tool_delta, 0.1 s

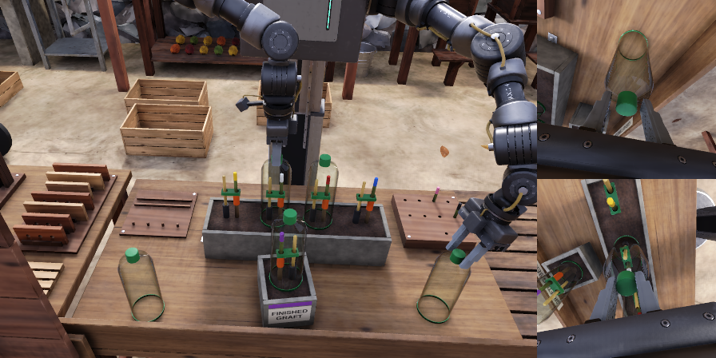R 29 595 817, 0 100 0, 5 0 100, 26. L 434 697 598, -34 94 -7, 22 0 -98, 42. Base. Camera 1689, 1 63 77, 100 -2 0

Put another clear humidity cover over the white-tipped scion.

R499501502500500500490 L500500500 B500500500
